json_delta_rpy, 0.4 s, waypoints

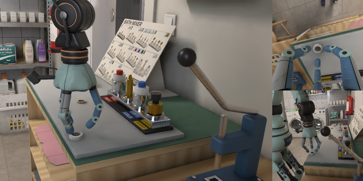R 389 -261 50, 1 0 -100, 66 75 1, 42, tips 0 -29 146, 25 15 147, -26 15 147. Base. Camera 239 -889 325, 42 86 -28, 91 -42 5

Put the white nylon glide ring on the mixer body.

{"arm": {"position": {"x": -0.1, "y": 0.2, "z": -13.7}, "rotation": {"roll": 0.0, "pitch": 0.2, "yaw": 0.0}, "grip": 0.25, "thumb": {"thumb_x": 0.0, "thumb_y": 5.0, "thumb_z": 0.0}, "index": {"index_x": -5.0, "index_y": -3.0, "index_z": 0.0}, "middle": {"middle_x": 4.0, "middle_y": -3.0, "middle_z": 0.0}}}
